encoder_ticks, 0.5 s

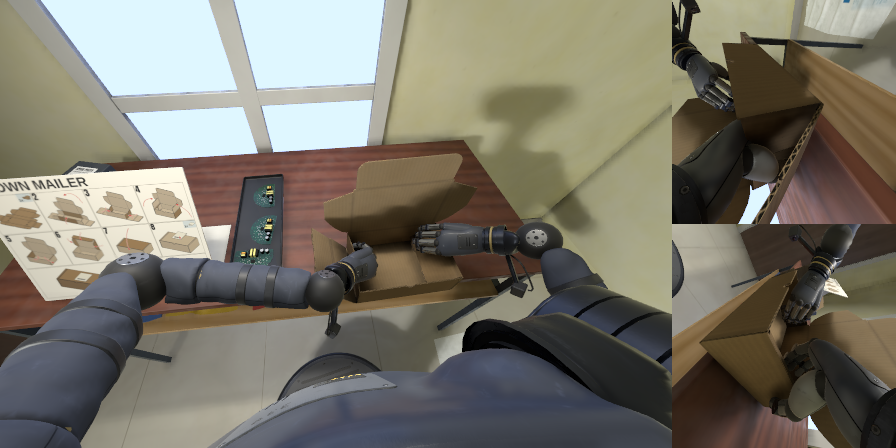R joints -38 41 32 121 94 -60 -103, 359 -355 868, 60 1 -80, 13 98 12, 50, tips 13 16 124, 20 81 125, 4 82 125, -12 79 122, -27 81 110. L joints 61 8 -106 111 5 -61 8, 387 -147 839, 74 -3 -67, 15 98 12, 0, tips 15 -37 125, 20 -50 125, 3 -48 123, -12 -47 120, -27 -48 108. Torso joints 705. Base. Head -16 54. Camera 117 -19 1407, 57 -16 -81, -28 -96 0
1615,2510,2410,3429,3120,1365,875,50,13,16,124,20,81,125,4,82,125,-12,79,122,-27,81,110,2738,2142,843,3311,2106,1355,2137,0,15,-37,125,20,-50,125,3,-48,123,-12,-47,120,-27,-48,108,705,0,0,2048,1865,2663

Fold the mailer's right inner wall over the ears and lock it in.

1629,2590,2358,3447,3006,1357,1011,7,16,46,117,21,64,123,4,72,124,-12,77,122,-27,78,110,2730,2144,831,3291,2104,1363,2137,0,19,-72,108,19,-33,117,4,-44,121,-12,-46,120,-27,-48,109,704,0,0,2048,1865,2663
